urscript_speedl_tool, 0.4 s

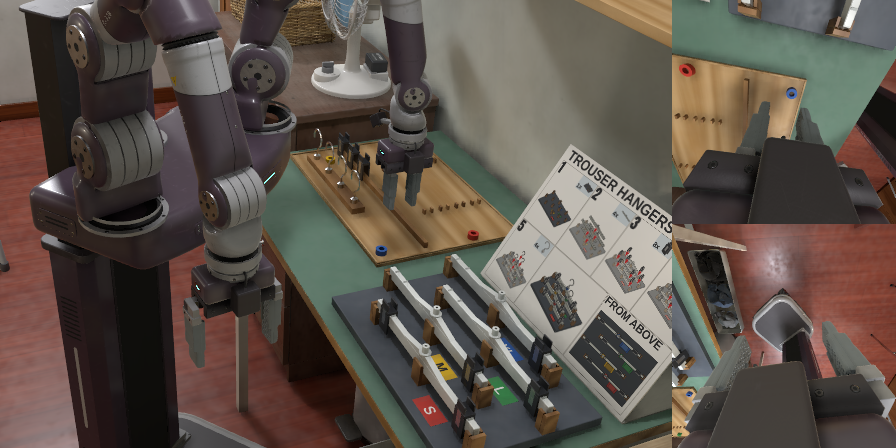R -94 720 839, 0 100 1, -86 0 -52, 94. L 167 794 1358, 0 100 -1, -92 -1 -40, 36. Base. Camera 931, 3 53 85, 100 -6 0

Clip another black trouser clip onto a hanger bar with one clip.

speedl(in_tool([-0.001, -0.001, 0.000, 0.00, 0.00, 0.00]), a=5) # right
rq_move(0) # right
speedl(in_tool([-0.220, -0.075, 0.020, 0.00, 0.00, 0.00]), a=5) # left
rq_move(157) # left
set_base([0.000, 0.000, 0.000])
